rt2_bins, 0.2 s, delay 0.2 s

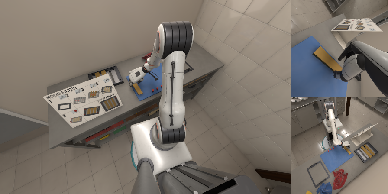R 578 53 903, 34 9 -94, -20 98 3, 31, tips 21 30 177, 22 103 178, 9 62 105, -14 57 94, -30 55 85. Base. Camera 5 136 1640, 47 -15 -87, -31 -95 0

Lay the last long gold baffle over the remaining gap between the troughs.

0 127 128 121 128 128 128 197 128 128 128 128 128 128 128 128 128 128 128 128 128 128 128 128 128 128
